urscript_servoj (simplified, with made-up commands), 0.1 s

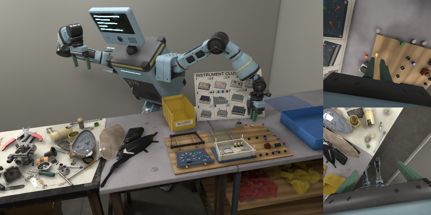R joints 149 40 -71 108 -57 115 -100, 393 -179 376, 0 0 -100, 0 -100 0, 110. L joints 39 128 -108 89 14 42 25, -13 734 65, 4 -3 -100, 68 73 0, 15. Torso joints 326. Base. Camera 1243 1065 792, -70 -55 -46, -59 81 -7
right: servoj([2.6000, 0.6915, -1.2467, 1.8875, -0.9897, 2.0023, -1.7539])
right: rq_move(0)
left: servoj([0.6838, 2.2368, -1.8794, 1.5497, 0.2367, 0.7402, 0.4446])
left: rq_move(219)
set_torso([0.326])
set_base([0.000, 0.000, 0.0000])

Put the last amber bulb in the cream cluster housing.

right: servoj([2.5998, 0.6922, -1.2468, 1.8875, -0.9902, 2.0027, -1.7548])
left: servoj([0.6936, 2.1957, -1.8886, 1.5412, 0.2353, 0.7057, 0.4318])
set_base([0.000, 0.000, 0.0001])
